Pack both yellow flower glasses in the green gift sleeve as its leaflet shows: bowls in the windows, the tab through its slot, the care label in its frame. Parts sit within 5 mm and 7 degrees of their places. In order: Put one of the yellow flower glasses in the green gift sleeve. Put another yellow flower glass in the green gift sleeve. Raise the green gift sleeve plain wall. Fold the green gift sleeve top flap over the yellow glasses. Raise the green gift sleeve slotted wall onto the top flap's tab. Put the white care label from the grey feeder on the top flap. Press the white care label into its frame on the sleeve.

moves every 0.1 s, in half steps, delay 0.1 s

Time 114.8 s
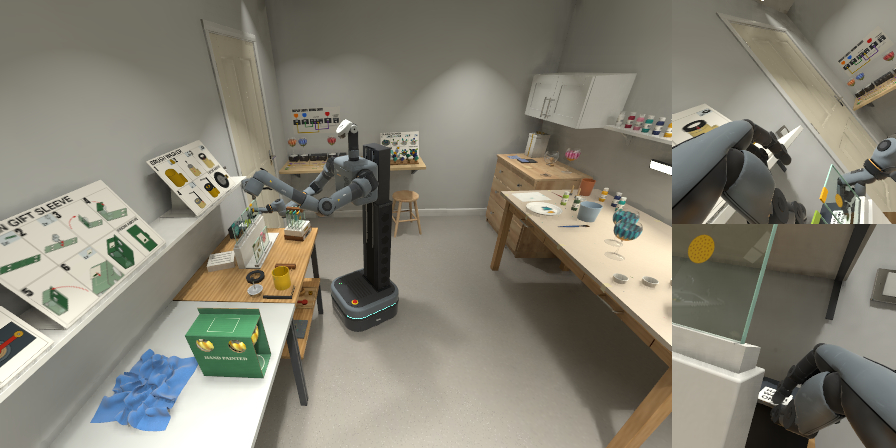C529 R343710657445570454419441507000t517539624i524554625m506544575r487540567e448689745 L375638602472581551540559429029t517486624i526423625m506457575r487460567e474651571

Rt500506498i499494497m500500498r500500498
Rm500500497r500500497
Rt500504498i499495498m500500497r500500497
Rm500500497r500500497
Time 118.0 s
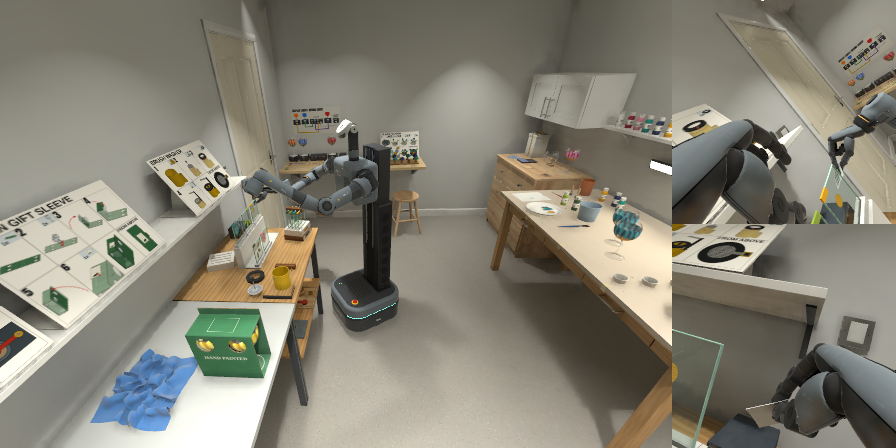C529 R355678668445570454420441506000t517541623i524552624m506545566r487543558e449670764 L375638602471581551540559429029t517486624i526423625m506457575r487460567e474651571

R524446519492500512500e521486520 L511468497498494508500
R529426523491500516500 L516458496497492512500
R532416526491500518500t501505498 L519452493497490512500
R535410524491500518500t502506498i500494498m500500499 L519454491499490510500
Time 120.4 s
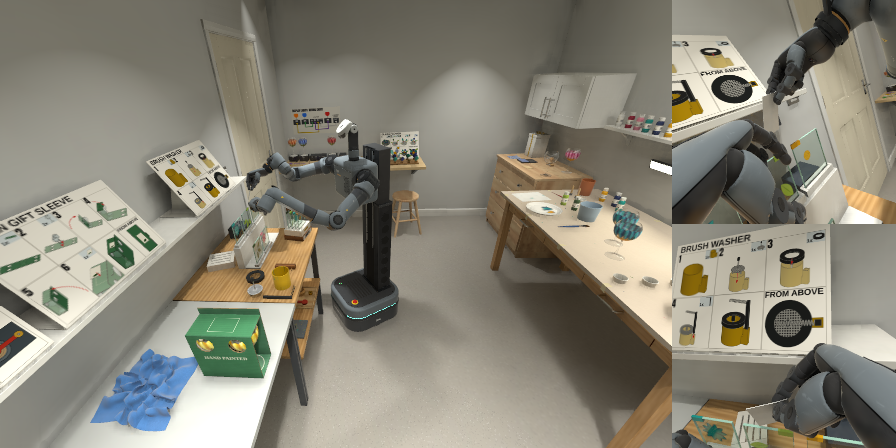C529 R370636617478572435403488519000t517541623i524552624m506545565r486542557e415654720 L384662596488582556574545449029t517486624i526423625m506457575r487460567e487669565

hold
L502498501
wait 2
R500500500
hold
B500500502
B500500506
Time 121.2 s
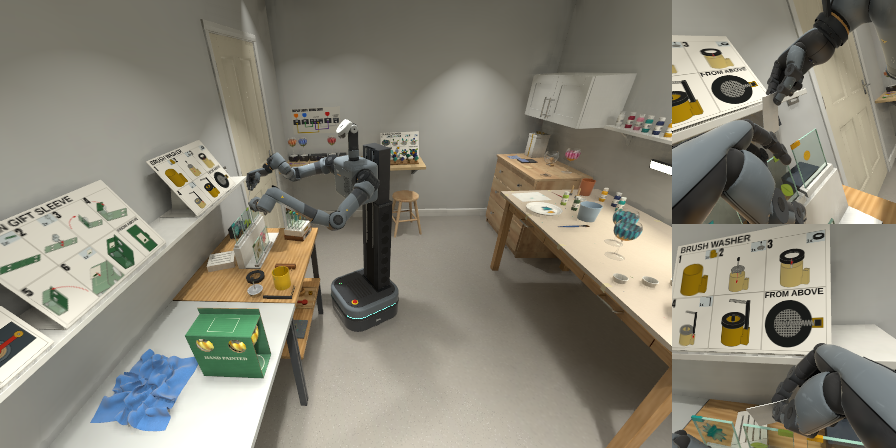C529 R370636617478572435403488519000t517541623i524552624m506545565r487543559e415654720 L384662596488582556574545449029t517486624i526423625m506457575r487460567e487669565

B500500514
B500500523
B500500531
R503500497 B500500537
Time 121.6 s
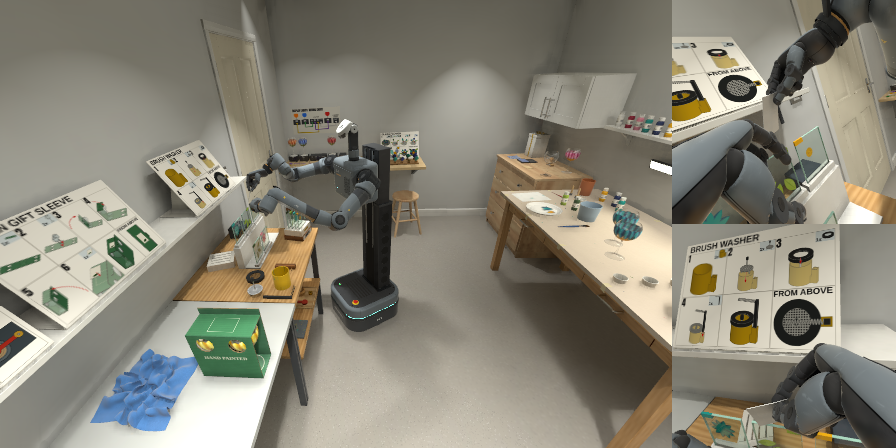C529 R372636612480572434402488516000t517541623i524552624m506545565r487543559e413654716 L387662592486582555575545452029t517486624i526423625m506457575r487460567e491669564

R503500497 L503500497 B500500543
R501500498500498500500 B500500549
R501498498 B500500555
L501498498 B500500560
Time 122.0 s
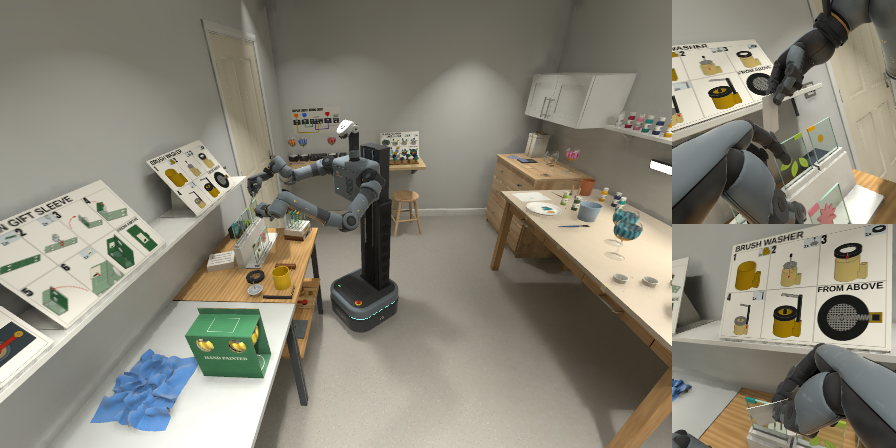C529 R382636589491572432401488501000t517541623i524552624m506545565r487543559e407654696 L400662571478582553582545464029t517486624i526423625m506457575r487460567e510669559

B500500565
R502500499 B500500570
B500500574
L502500501 B500500578
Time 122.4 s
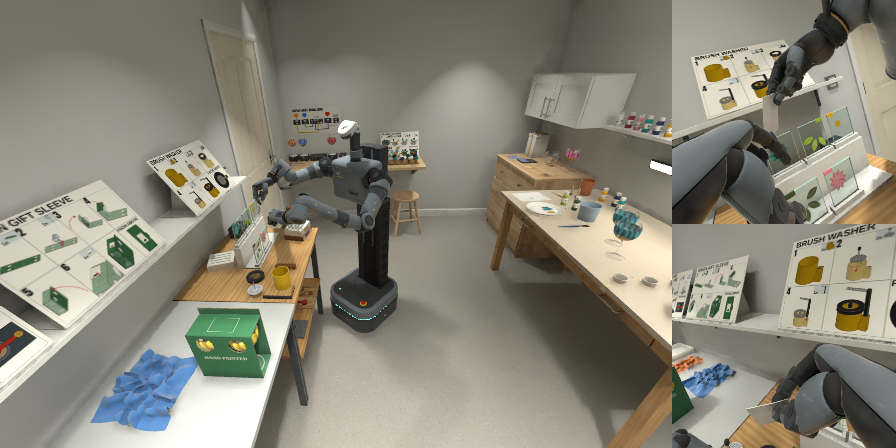C529 R398636565502572431402488484000t517541623i524552624m506545565r487543559e405654678 L418662551470582548587545478029t517486624i526423625m506457575r487460567e526669557

B500500581
B500500582
L502498501 B499500584
B499500585
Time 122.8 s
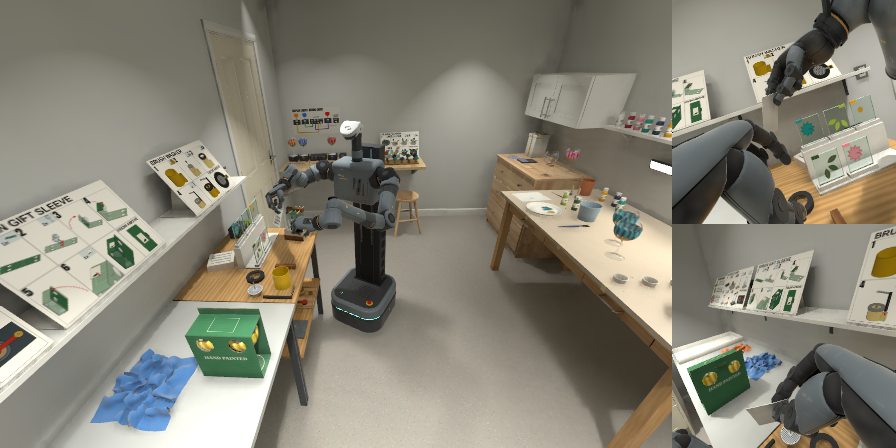C529 R426636537519572433409488461000t517541623i524552624m506545565r487543559e406654648 L450662528459582540589545499029t517486624i526423625m506457575r487460567e553669560

B500500586
B500500586
B500500584
B500500582
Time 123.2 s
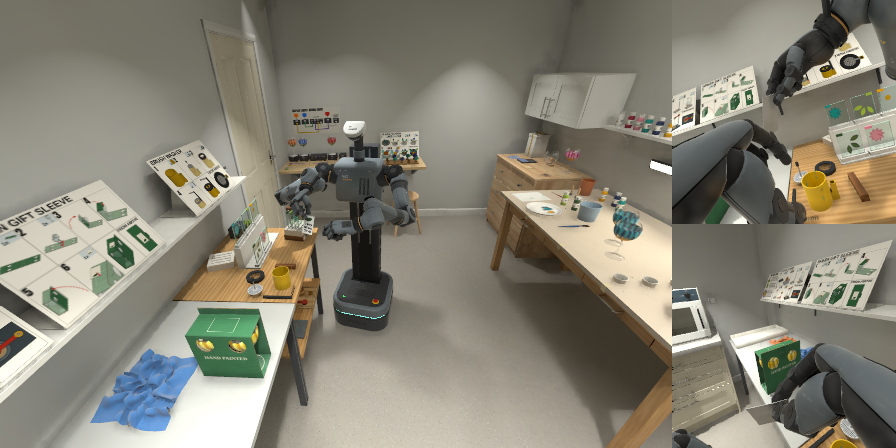C529 R468636514537572441423488437000t517541623i524552624m506545565r487543559e419654611 L493662511449582527586545524029t517486624i526423625m506457575r487460567e586669573

B500500579
B500500577
B500500573
B500500569
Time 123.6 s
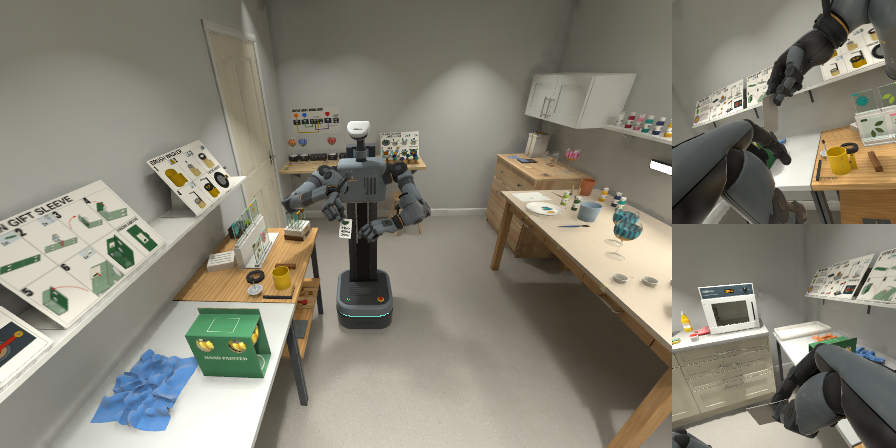C529 R506636504549572452440488421000t517541623i524552624m506545565r487543559e435654587 L531662508445582514578545544029t517486624i526423625m506457575r487460567e607669589

B500500564
L498500501 B500500558
B500500552
B500500546
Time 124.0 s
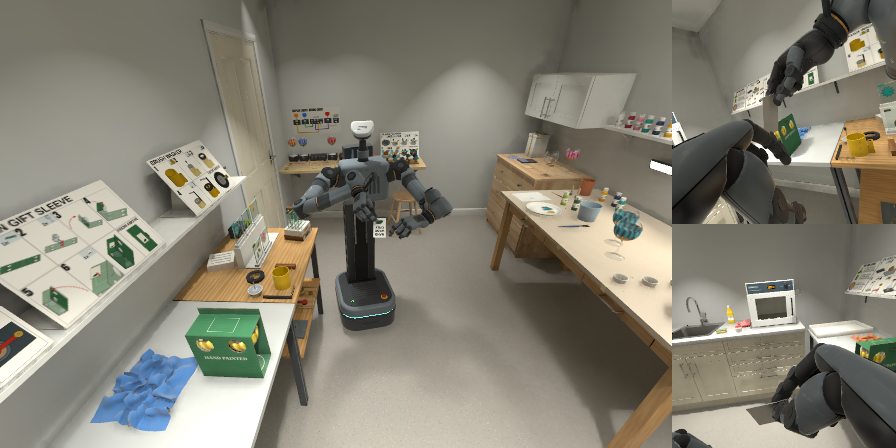C529 R535636502557572461454488412000t517541623i524552624m506545565r487543559e448654575 L558662510443582505569545556029t517486624i526423625m506457575r487460567e617669600

R496500501 B500500541
L498500499 B500500534
B500500527
B500500519
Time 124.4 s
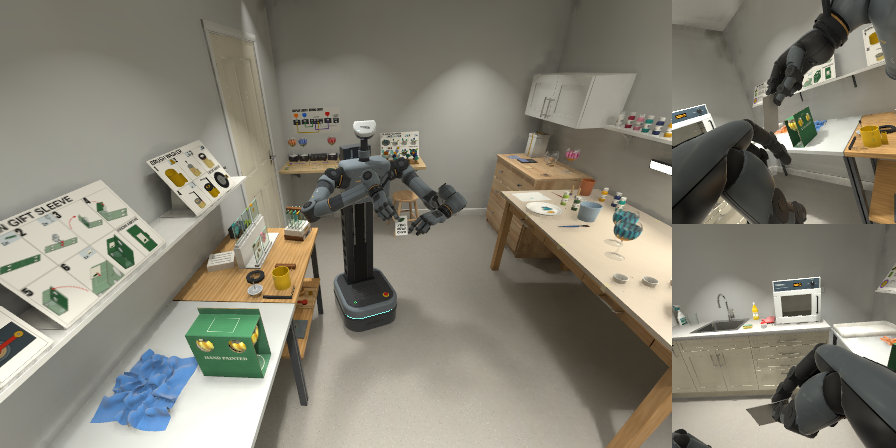C529 R555636504561572468466488407000t517541623i524552624m506545565r487543559e460654566 L578662515443582497562545564029t517486624i526423625m506457575r487460567e625669612

B500500511
R496498499 L496498499
B502500500
B507500500
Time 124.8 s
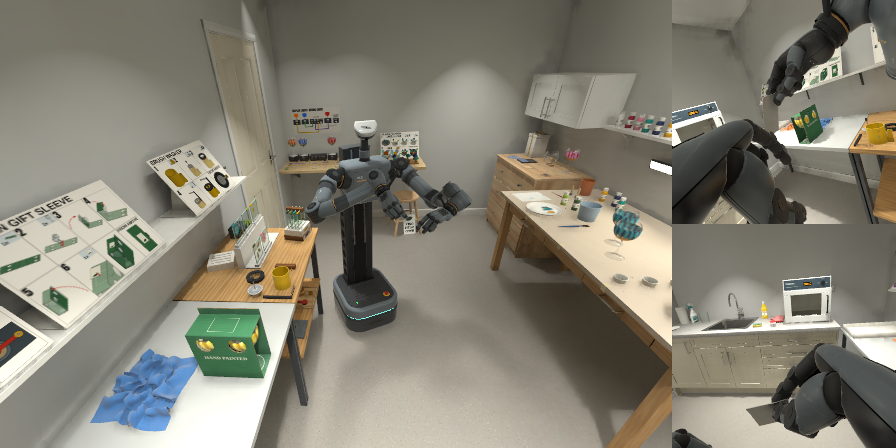C529 R562636506562572470470488406000t517541623i524552624m506545565r487543559e464654563 L584662517443582495559545567029t517486624i526423625m506457575r487460567e627669616

B514500500
R503504497 B520500500
B525500499
B530500499
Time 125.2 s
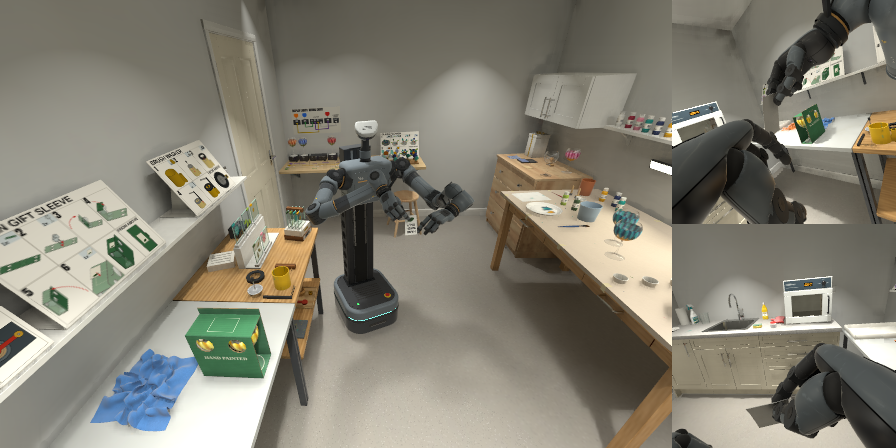C529 R564636500563572470470488406000t517541623i524552624m506545565r487543559e467654555 L586662511443582495559545567029t517486624i526423625m506457575r487460567e630669608

B535500499
B540500499
B545500499
B549500500
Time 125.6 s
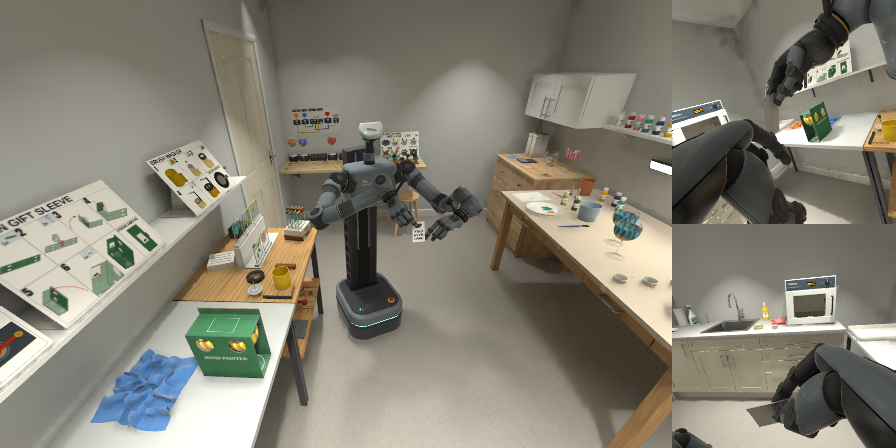C529 R568636487563572470470487406000t517541623i524552624m506545565r487543559e471654544 L590661498443582495559545567029t517486624i526423625m506457575r487460567e634669597

B553500500
B556500500
B560500500
B562500500
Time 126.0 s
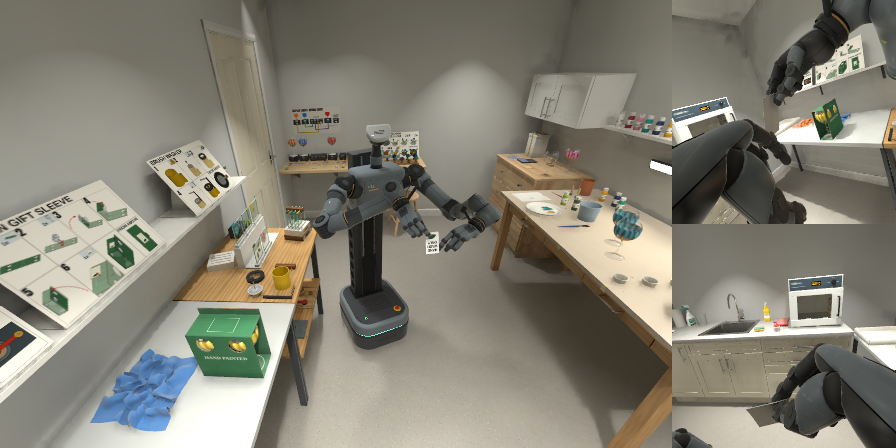C529 R575636466562572470470488406000t517541623i524552624m506545565r487543559e478654523 L598662477443582495559545567029t517486624i526423625m506457575r487460567e641669575

B565500500
B567500500
B568500500
B569500500
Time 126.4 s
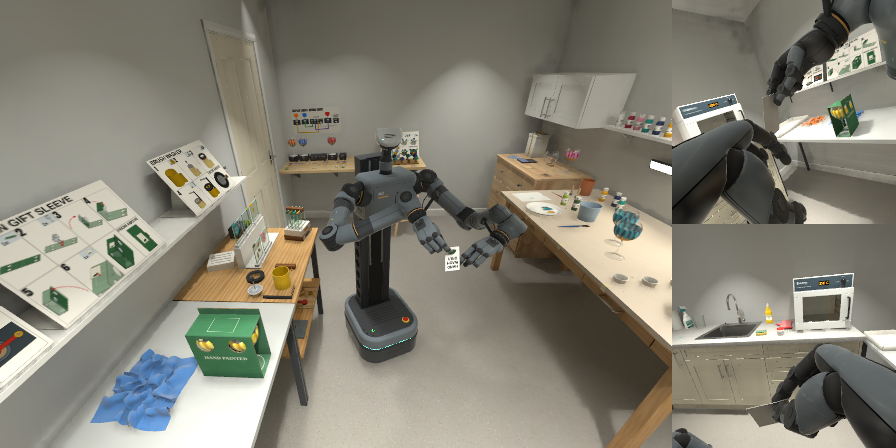C529 R586636436562572470470488406000t517541623i524552624m506545565r487543559e490654490 L608662447443582495559545567029t517486624i526423625m506457575r487460567e653669542

B570500500
B570500500
B569500500
B569500500
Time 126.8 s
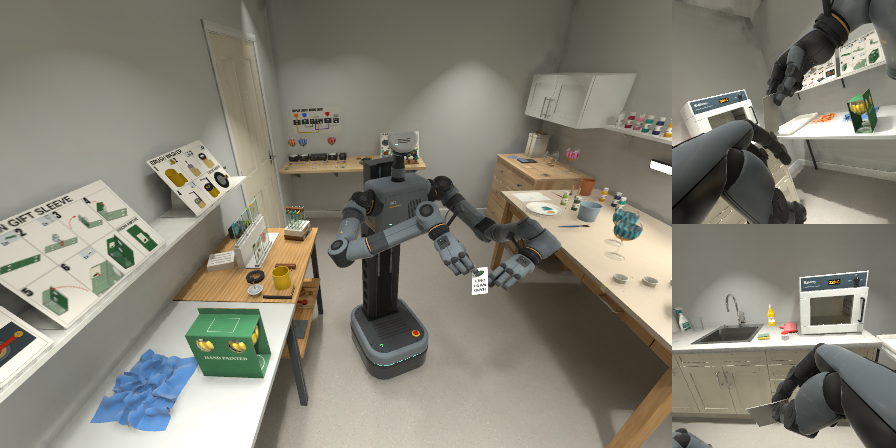C529 R595636411562572470470488406000t517541623i524552624m506545565r487543559e497654468 L617662422443582495559545567029t517486624i526423625m506457575r487460567e661669521

B567500500
B565500500
B563500500
B561500499
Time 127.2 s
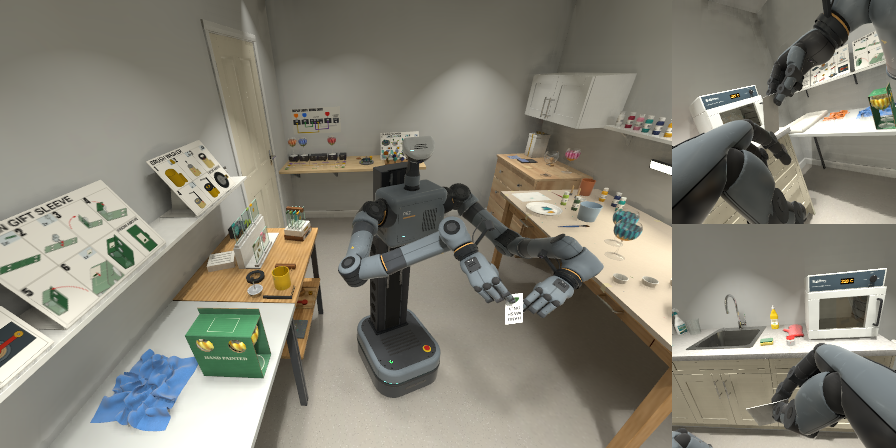C529 R604636383562572471470488406000t517541623i524552624m506545565r487543559e507654441 L627662394443582495559545567029t517486624i526423625m506457575r487460567e670669493

B557500499
B554500500
B550500500
B545500500
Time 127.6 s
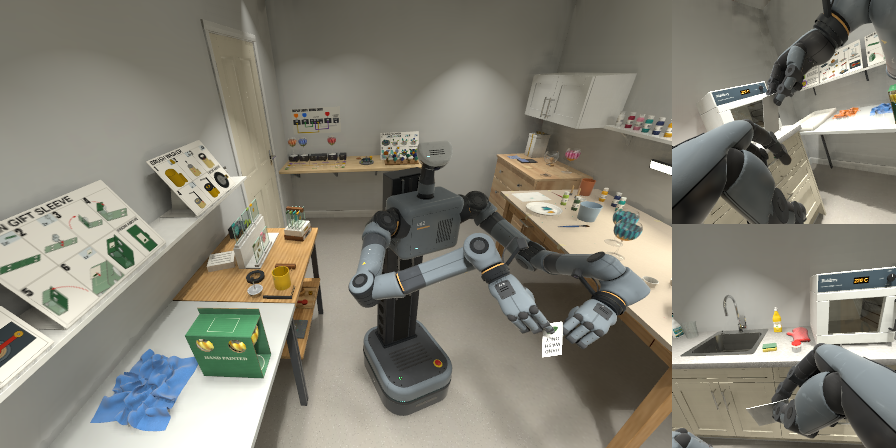C529 R613636359562572470469488406000t517541623i524552624m506545565r487543559e515654417 L635662371443582495559545567029t517486624i526423625m506457575r487460567e679669469

L499498504 B541500500
B536500500
B531500500
B526500500
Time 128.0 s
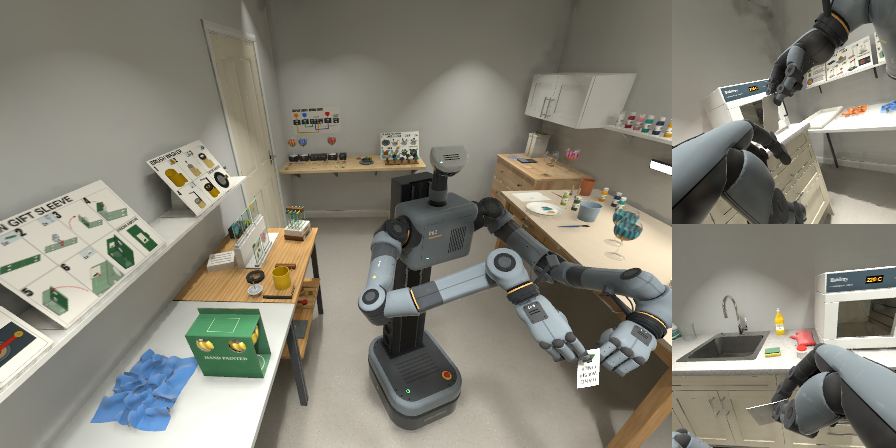C529 R619636341562572470469488406000t517541623i524552624m506545565r487543559e522654397 L641662352443582495559545567029t517486624i526423625m506457575r487460567e686669449

B521500500
B515500500
B509500500
hold
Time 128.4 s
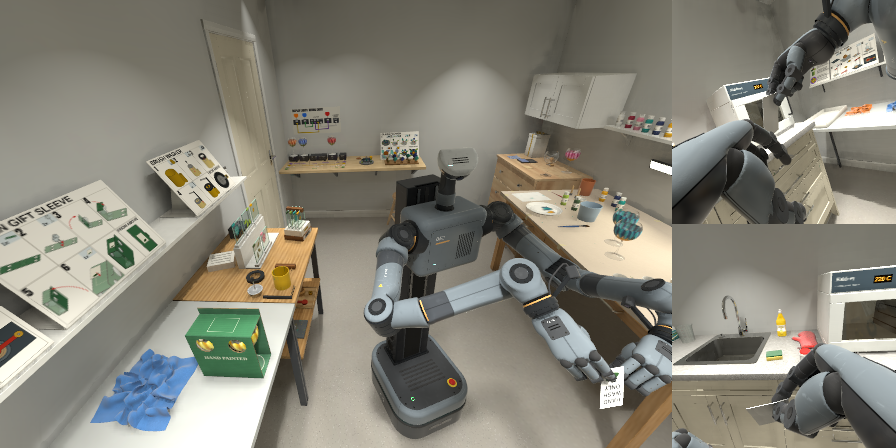C529 R622636333562572470469488406000t517541623i524552624m506545565r487543559e524654391 L644662345443582495559545567029t517486624i526423625m506457575r487460567e688669444

B502500497
B503500492
B505500484
B507500476
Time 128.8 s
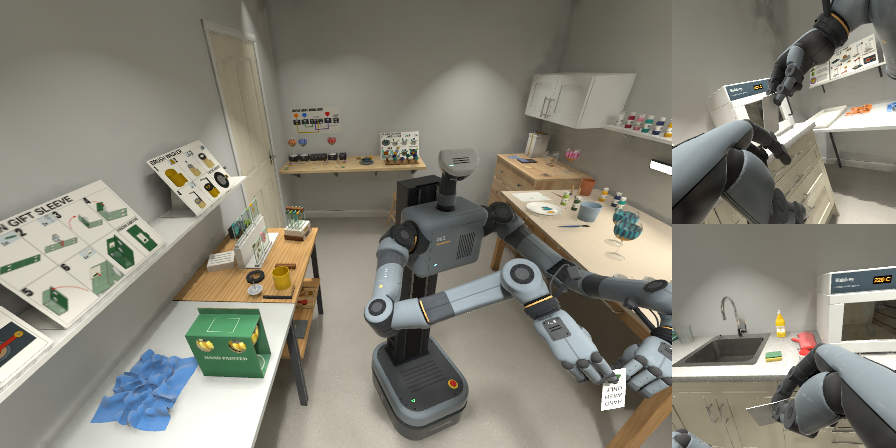C529 R621636332562572470469487406000t517541623i524552624m506545565r487543559e524654390 L643661344443582496560545566029t517486624i526423625m506457575r487460567e688669441

R497502497500502500500 L497502497 B509500470
B511500464
L498498501500502500500 B512499459
R498498499 L498498499 B514499453
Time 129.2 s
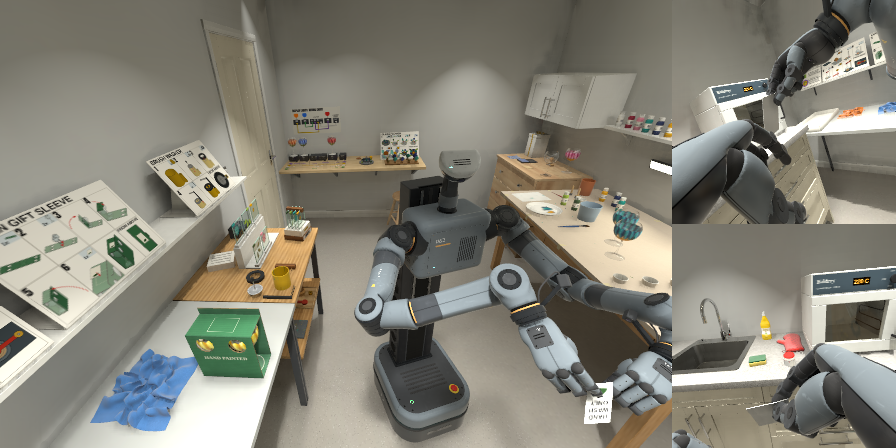C529 R608636326559572464460487409000t517541623i524552624m506545565r487543559e517654393 L631662336443582500565545561029t517486624i526423625m506457575r487460567e684669430

B516499448
B518499444
B519499439
B521499434
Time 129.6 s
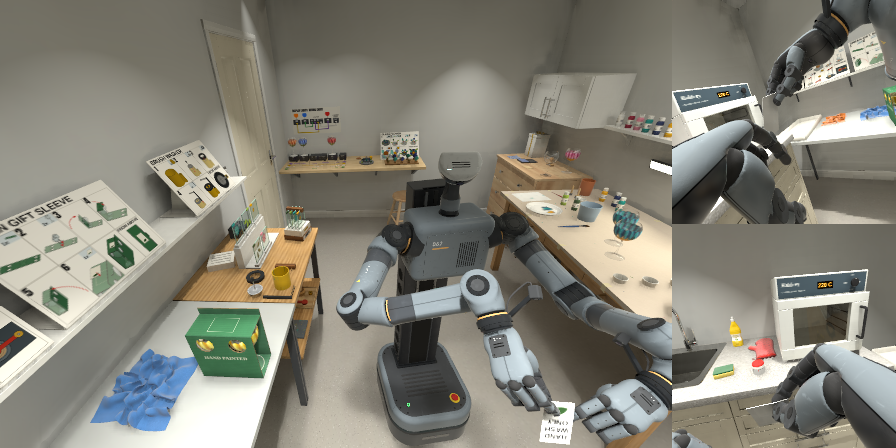C529 R579636318552572454445487418000t517541623i524552624m506545565r487543559e499654401 L604662323444582511575545548029t517486624i526423625m506457575r487460567e670668403

R498500501 L498500501 B522498429
B523498426
B524498424
B525498421
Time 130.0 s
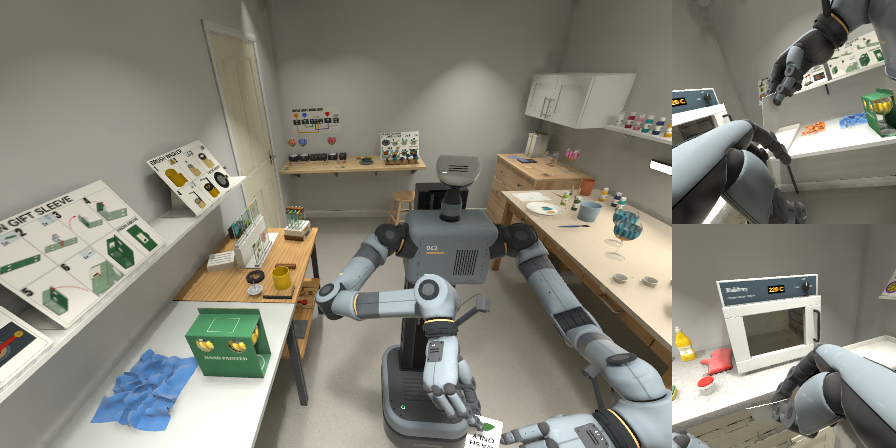C529 R548636315542572445430487430000t517541623i524552624m506545565r487543559e487654410 L573662316447582521583545533029t517486624i526423625m506457575r487460567e656668384

B526498418
B526498417
B527498416
B527498414
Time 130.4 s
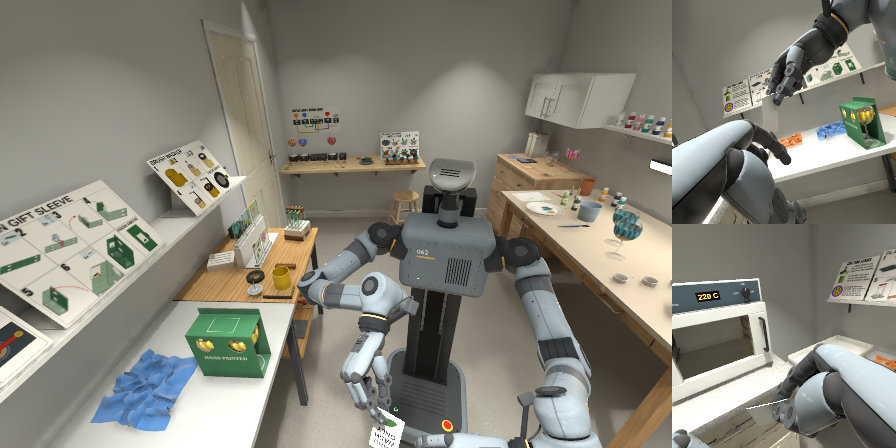C529 R502636321526572436414487451000t517541623i524552624m506545565r487543559e468654432 L527662315455582535589545509029t517486624i526423625m506457575r487460567e621668356

B527498414
B526498415
B526498417
B526498417
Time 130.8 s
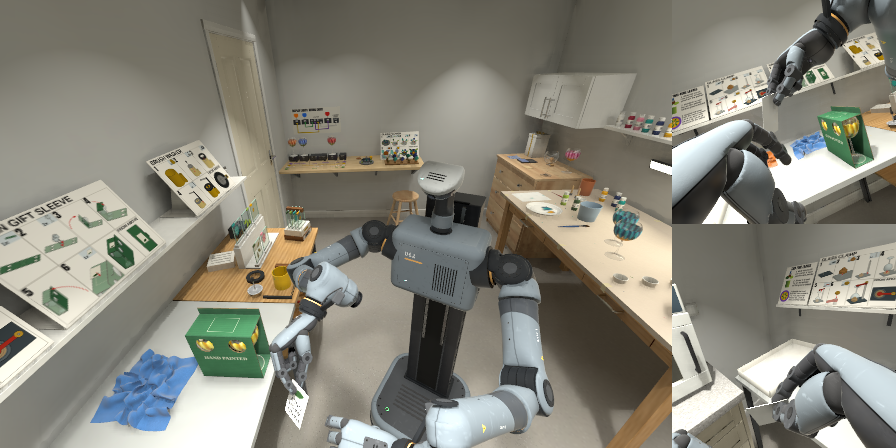C529 R467636335511572432405488472000t517541623i524552624m506545565r487543559e460654448 L489662324464582544589545489029t517486624i526423625m506457575r487460567e595668344

B526498419
B525498422
B524498425
B522498428
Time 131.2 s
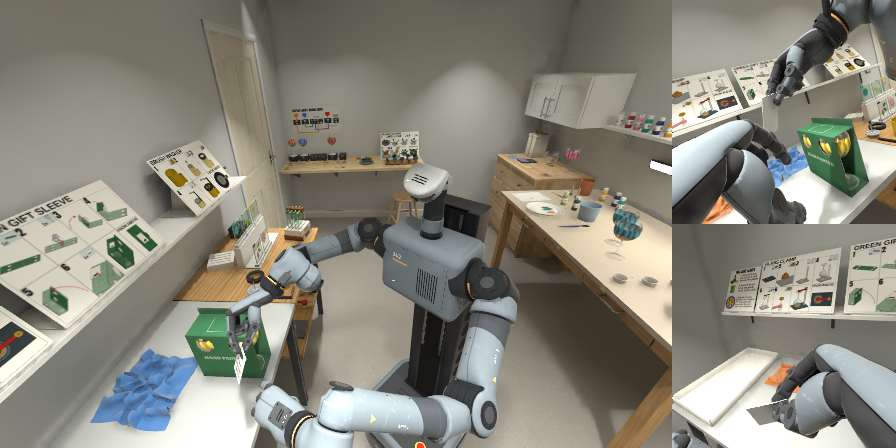C529 R430636362492572431401488499000t517541623i524552624m506545565r487543559e453654476 L449662345477582553582545465029t517486624i526423625m506457575r487460567e552668336

B521498431
B520498436
Ri500495498m500500501 B519498441
B518498446
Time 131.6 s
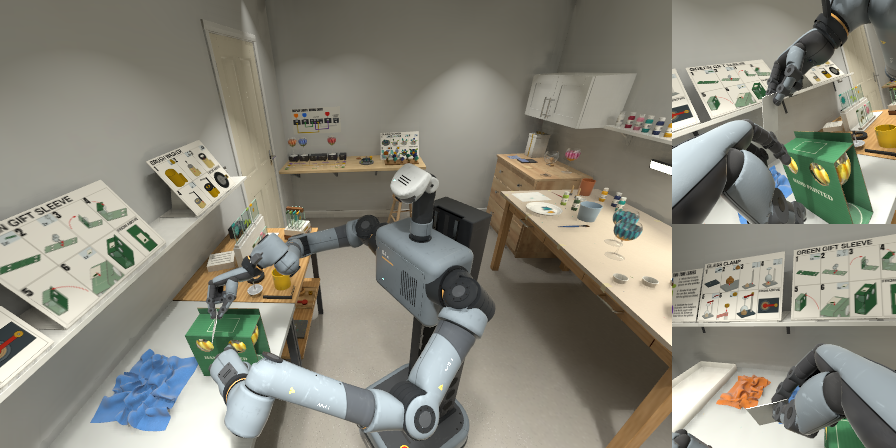C529 R411636386479572434402488517000t517541623i524552624m506545565r487543559e454654490 L426662366487582556574545451029t517486624i526423625m506457575r487460567e529668337

B516498451
L502498499 B514499457
R504498499 B512499462
B510499467
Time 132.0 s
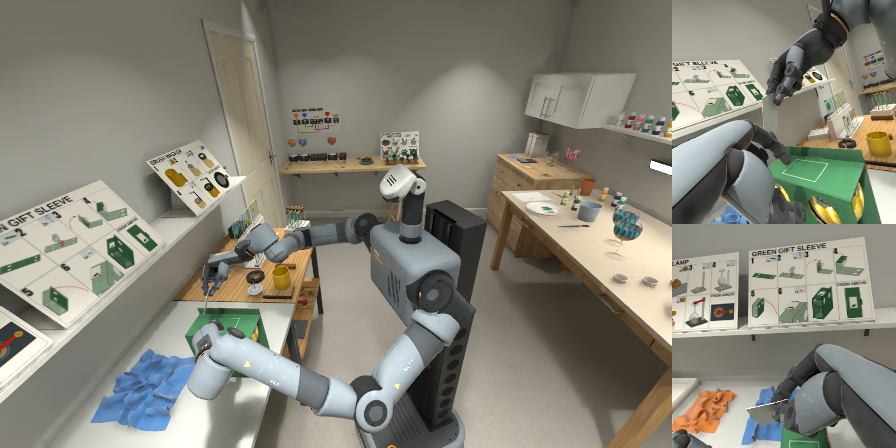C529 R397636410469572438406488533000t517541623i524552624m506545566r487543559e457654507 L408662387497582557565545439029t517486624i526423625m506457575r487460567e504668342

B508499472
R501500498 L501500498 B506499479
B504499486
R501498496 L503498497 B502499492
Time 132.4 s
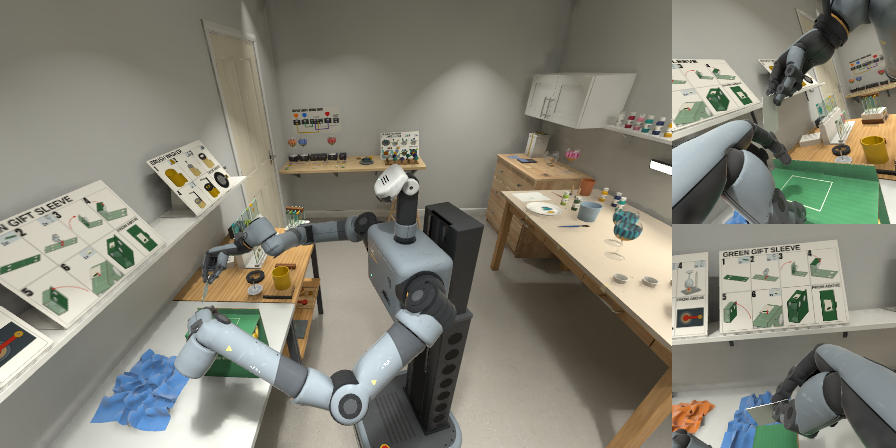C529 R392636421464572441409488540000t517541623i524552624m506545566r487543559e458654512 L401662398501582557561545434029t517486624i526423625m506457575r487460567e495668345

L503498497
hold
hold
hold
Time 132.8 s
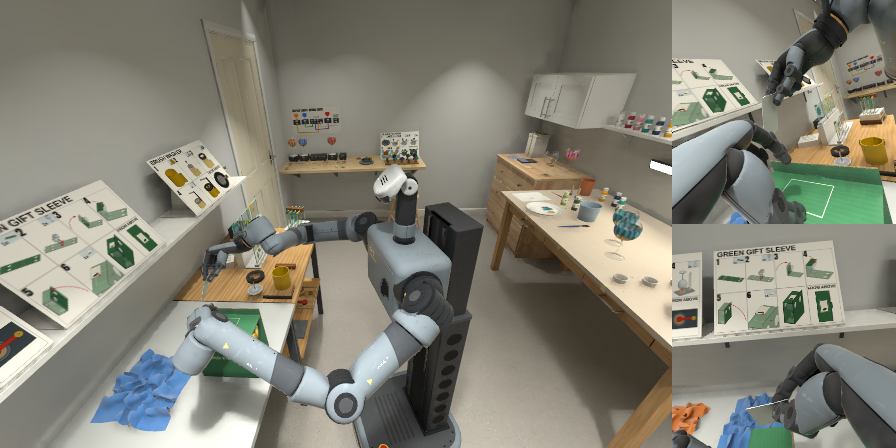C529 R391636422464572441409487540000t517541623i524552624m506545566r487543559e458654512 L401662398501582557560545434029t517486624i526423625m506457575r487460567e494668345

Lt500499500i500499500 B500500500
Lt515493500i501490500m500499506r500500501
Lt541472493i503469496m500489531r500501515
Lt552450477i505448481m500447549r499474546
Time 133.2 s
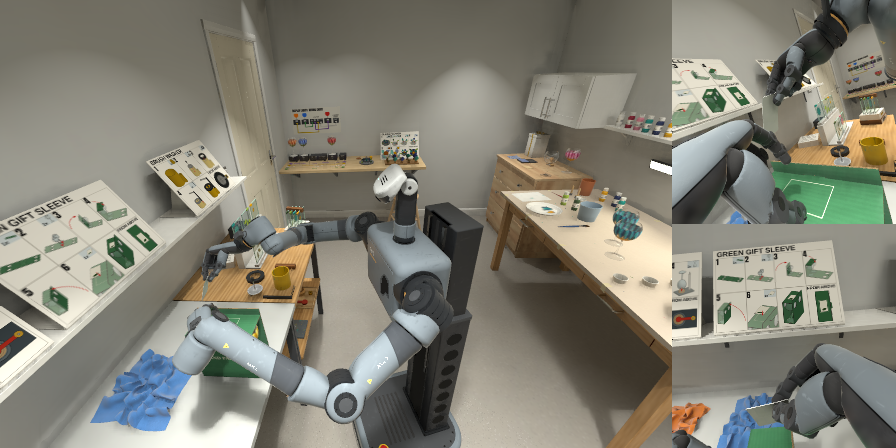C529 R391636422464572441409487541000t517541623i524552624m506545566r487543559e458654513 L401662399501582557560545434029t527481624i527416625m506456580r487460568e494668345

Lt535436461i505453476m500404526r494423545
Lt502439458i503472481m500406492r492404515
Lt484460473m500445476r493428486
Lt485482489i501494494m500489492r497470483
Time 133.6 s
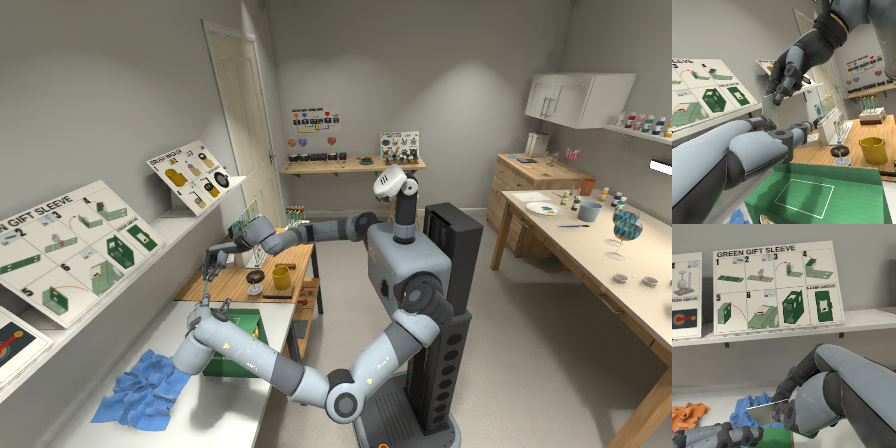C529 R391636422464572441409487541000t517541623i524552624m506545566r487543559e458654513 L401662399501582557560545434035t575417586i532364604m506366618r482390619e494668345

Lt493498500i499506506m500508506r499491492
Lt496513509i496536524m500545520r502519512
Ri500496498 Lt490527512i493569528m500586501r507569514
Rt502503499i500497498 Lt479539508i492578514m500588464r508594480
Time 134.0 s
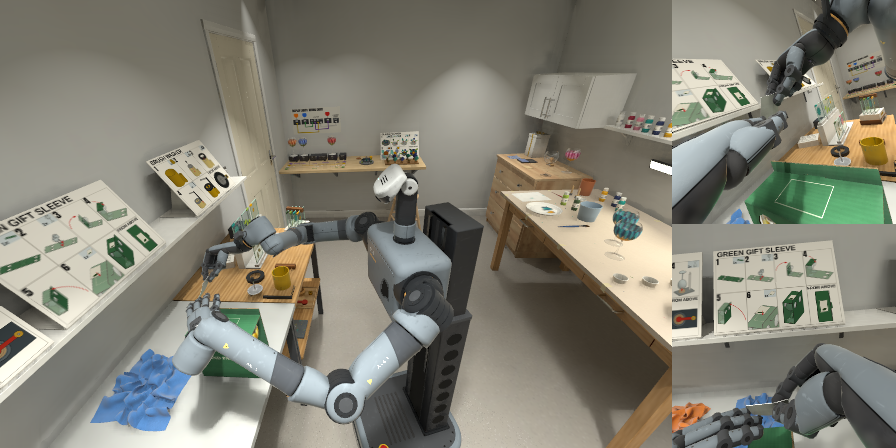C529 R391636422464572441409487541000t517541623i524552624m506545566r487543559e458654512 L401662399501582557560545434016t559403579i531372611m506368618r479365606e494668345

Ri500496499 Lt469542498i495557500m500553455r505571453
Rt502502499i500497499 Lt475531494r502528455
Ri499496498 Lt486517497m500503491r500504479
Lt492506494i500495502m500501494r500500492
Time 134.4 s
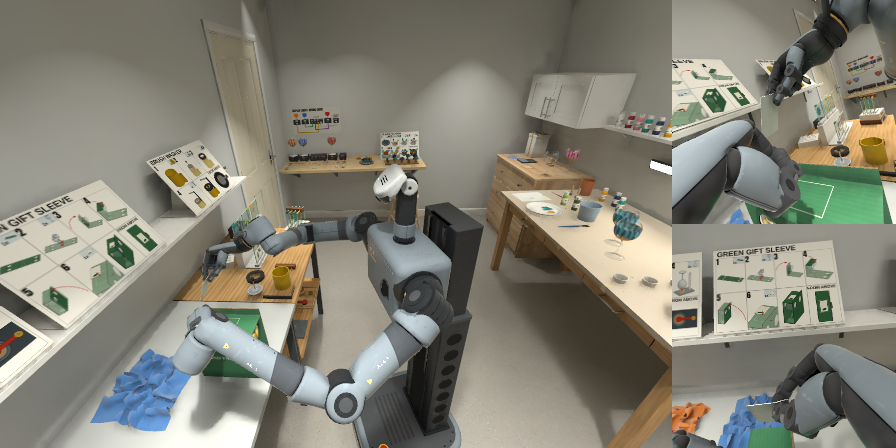C529 R391636422464572441409487541000t517541623i524552624m506545566r487543559e458654512 L401662399501582557560545434000t535448587i523459621m506455582r487460574e494669345

R501502498t502504499i500497499 L498500499t492505495m500500495r500500497
R504514495501498502500t502503499i500498499 L487506496t493505495
R507528490501498504500t502504500i500496499 L471512494500498500500t493505495i501489505
R509544482500496506500 L453518491500496500500t494506495i501488505
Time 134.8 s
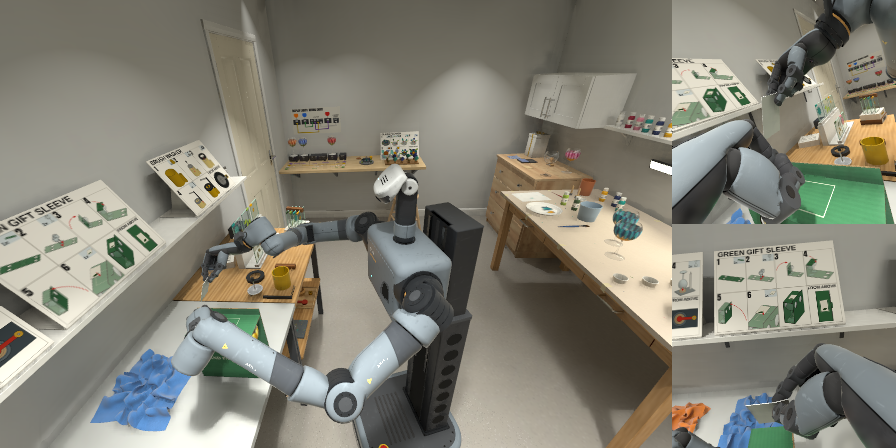C529 R392638421463572441409486540000t517541622i524552624m506545566r487543559e459656513 L399663398501582557560545434000t535452587i522465618m506456575r487460567e493667347

R512554478502496509500 L443522488500494500500i501487506
R509548482502496509500 L451520489t494506495i501483507
R508534488 L467514493500496500500t495506495
R506530493501498502500 L483510495t495507495
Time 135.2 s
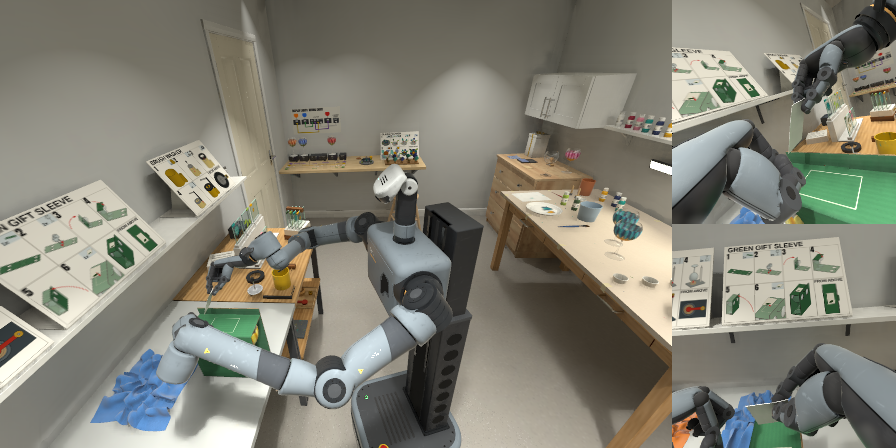C529 R394648417461571441409481537000t517541623i524552624m506545566r487543559e461661513 L388667396500582558562545436000t535453586i522467617m506456575r487460567e487660352

R503532497e508510508 L494512498t495507495i502481509
R500530500e508508508 L500510500t495507495i501485507
R499524502e507508506 L500510500t495507495i502480509
R500512500 L500506500t495507495
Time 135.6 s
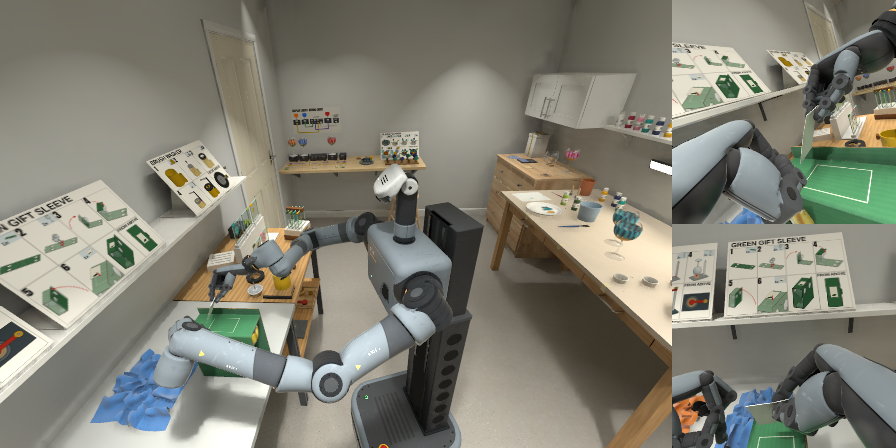C529 R394654417461571441409480536000t517541623i524552624m506545566r487543559e462663514 L387669395499582557563545437000t536454586i522468616m506456575r487460567e487660352

Li501484507
R502500501 Lt498501498i500496501
Lt498500498i500498501
R500502500 Li500497502
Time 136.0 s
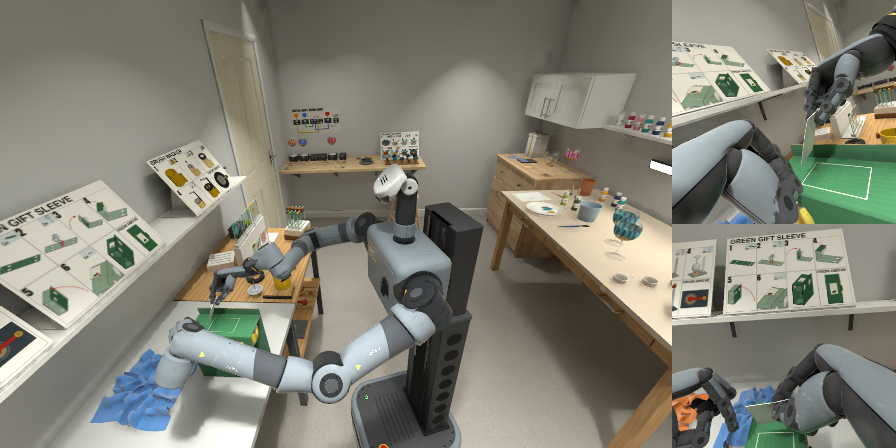C529 R394655416461571441409480536000t517541623i524552624m506545566r487543559e463664515 L387670395499582557563545437000t531459581i524451624m506456575r487460567e487661352

R492510500501498496500 Lt498499499i500499501
R487522501502496492500 Lt498499499i500504499
R489526501502496494500 Lt498498499
R496526501503498497500 Lt498498499
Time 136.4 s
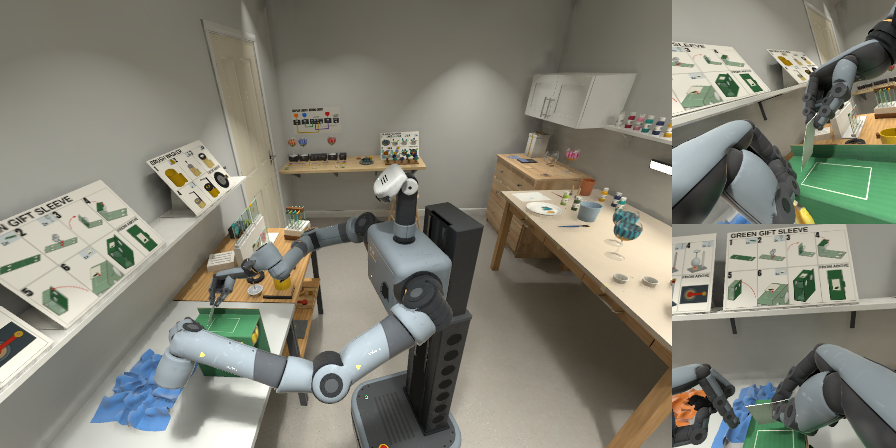C529 R393658417464572441408482535000t517541623i524552624m506545566r487543559e463664515 L387670395499582557563545437000t528459581i524449625m506456575r487460567e487661352

R504522501 Lt497499499i500502499
R511518499502502501500 Lt497499499
R515516498502502501500
R517516499504504499500 Lt499499499i500501500
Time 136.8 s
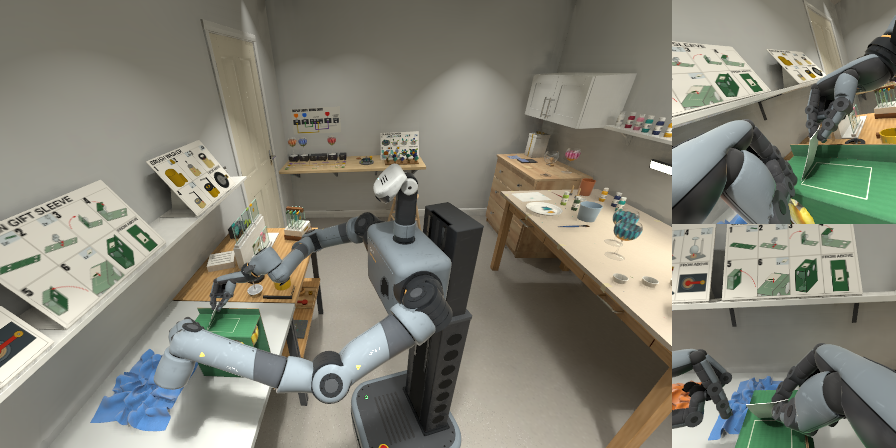C529 R393663417465574442408483534000t517541623i524552624m506545566r487543559e464666515 L387670395499582557563545437000t525457581i523453624m506456575r487460567e487661352

R515516498 Li500501500
R515514498502502501500
R515514498504502501500e500502500
R515514498504504501500e499500498
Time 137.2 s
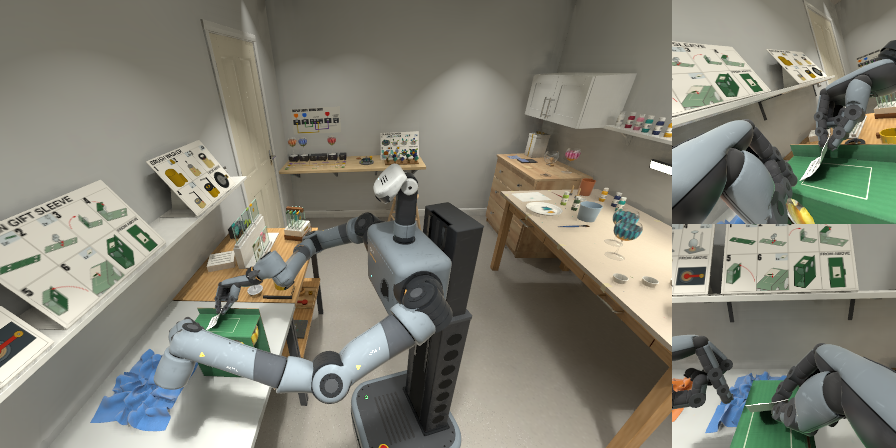C529 R397666416464575445408482536000t517541623i524552624m506545566r487543559e465668515 L387670395499582557563545437000t524456581i523453624m506456575r487460567e487661352

R515514498504504501500
R513514497
R508508500
hold
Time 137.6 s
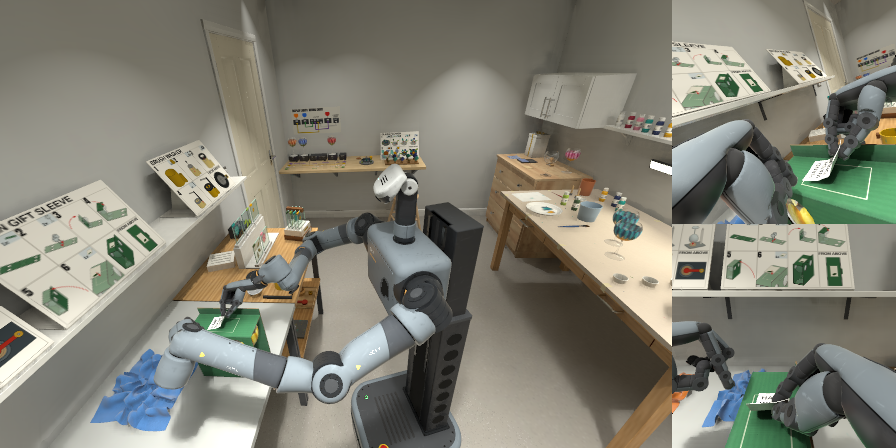C529 R400670416462576447409481538000t517541623i524552624m506545566r487543559e465668514 L387670395499582557563545437000t524456581i523453624m506456575r487460567e487661352

R500500500
hold
hold
R502500499500502500500
